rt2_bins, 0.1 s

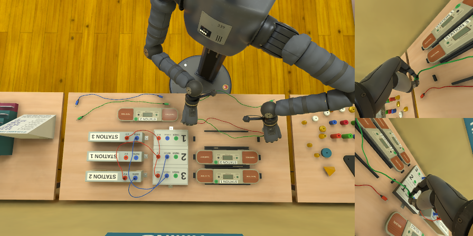R 423 82 158, 19 -18 -97, 78 62 3, 0, tips 16 36 124, 17 57 126, 7 45 63, -10 43 56, -22 42 51. L 284 467 150, -19 22 -96, -77 -64 0, 0, tips 15 -36 124, 16 -58 126, 7 -45 63, -10 -43 55, -22 -41 51. Base. Camera 588 114 1261, -13 -8 -99, -51 86 0

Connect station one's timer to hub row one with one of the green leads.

0 135 127 134 142 138 127 254 128 128 128 128 128 128 128 128 128 128 128 128 128 128 128 148 123 134 116 117 128 255 128 127 127 129 129 127 128 128 128 128 128 128 128 128 128 128 128 128
